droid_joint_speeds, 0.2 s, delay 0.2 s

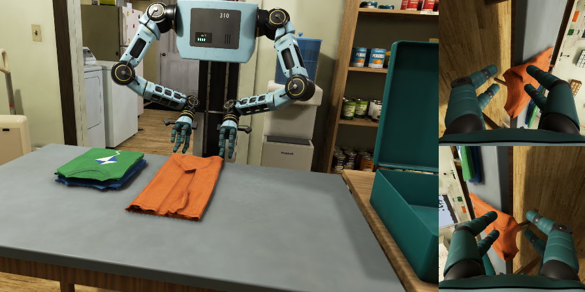R joints 29 30 -121 111 -38 -97 -61, 253 -97 20, 82 0 -57, -57 0 -82, 45, tips 19 -31 131, 19 30 131, -19 30 131, -19 -30 131. L joints 29 29 -121 110 -37 -98 -61, 254 90 20, 82 0 -57, 57 0 82, 45, tips 19 31 131, 19 -31 131, -19 -30 131, -19 30 131. Torso joints 807. Base. Camera 1447 208 413, -95 -11 -30, -14 99 6

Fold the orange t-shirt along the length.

[-0.17, -0.12, 0.04, -0.42, -0.30, -0.01, 0.19, 0.60, 0.000, 0.000, 0.000, 0.000, 0.000, 0.000, 0.000, 0.000, 0.000, 0.000, 0.000, 0.000, -0.25, -0.11, 0.13, -0.44, -0.37, 0.00, 0.14, 0.60, 0.000, 0.000, 0.000, 0.000, 0.000, 0.000, 0.000, 0.000, 0.000, 0.000, 0.000, 0.000, 0.002, 0.000, 0.000, 0.00]
